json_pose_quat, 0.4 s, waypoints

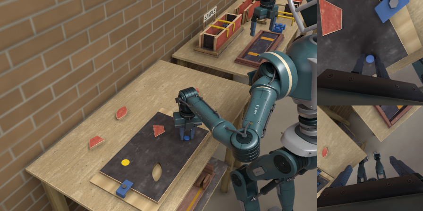R 408 -83 1143, 0 0 -100, 0 -100 0, 110. L 175 490 899, 1 0 -100, -35 -94 0, 31. Base. Camera -597 1002 1790, 70 -35 -62, -47 -88 -3
{"right": {"position": [0.408, -0.083, 1.143], "rotation": [0.000, -1.000, 0.000, 0.000], "gripper": 0.110}, "left": {"position": [0.175, 0.490, 0.899], "rotation": [0.001, 0.984, -0.179, 0.007], "gripper": 0.031}, "base": [0.000, 0.000, 0.000]}

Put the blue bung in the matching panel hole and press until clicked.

{"right": {"position": [0.408, -0.083, 1.142]}, "left": {"position": [0.175, 0.489, 0.905], "rotation": [0.000, 0.984, -0.177, 0.004]}}
